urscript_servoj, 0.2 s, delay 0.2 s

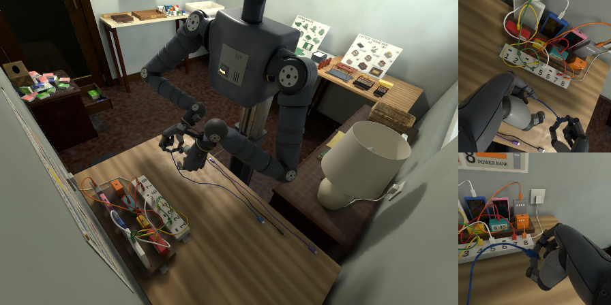R joints 33 37 -100 127 -27 -97 140, 359 -81 142, 41 36 -84, 80 -58 15, 2, tips 18 34 106, 19 58 108, 6 44 63, -10 42 56, -22 42 51. L joints 13 23 -30 130 35 -98 109, 394 42 242, -9 -79 -60, -58 -45 68, 15, tips 15 -26 124, 15 -68 125, 7 -43 74, -10 -40 66, -21 -39 60. Torso joints 886. Base. Camera 708 497 856, -56 -42 -72, -69 71 12
servoj([0.5775, 0.6455, -1.7523, 2.2133, -0.4697, -1.6914, 2.4513]) # right
rq_move(249) # right
set_thumb([0.018, 0.034, 0.106]) # right
set_index([0.019, 0.058, 0.108]) # right
set_middle([0.006, 0.044, 0.063]) # right
set_ring([-0.010, 0.042, 0.056]) # right
set_little([-0.022, 0.042, 0.051]) # right
servoj([0.2209, 0.4019, -0.5310, 2.2699, 0.6052, -1.7093, 1.9047]) # left
rq_move(215) # left
set_thumb([0.015, -0.026, 0.124]) # left
set_index([0.015, -0.068, 0.125]) # left
set_middle([0.007, -0.043, 0.074]) # left
set_ring([-0.010, -0.040, 0.066]) # left
set_little([-0.021, -0.039, 0.060]) # left
set_torso([0.886])
set_base([0.000, 0.000, 0.0000])

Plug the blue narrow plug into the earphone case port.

servoj([0.4943, 0.4320, -1.5598, 2.0542, -0.5312, -1.7302, 2.5019]) # right
rq_move(255) # right
set_thumb([0.018, 0.039, 0.104]) # right
set_index([0.020, 0.052, 0.105]) # right
set_middle([0.006, 0.045, 0.063]) # right
set_ring([-0.010, 0.042, 0.057]) # right
set_little([-0.021, 0.041, 0.051]) # right
servoj([0.2297, 0.3627, -0.5805, 2.2489, 0.5546, -1.7052, 1.9229]) # left
rq_move(216) # left
set_middle([0.007, -0.044, 0.073]) # left
set_little([-0.021, -0.039, 0.059]) # left
set_base([0.000, 0.000, -0.0002])
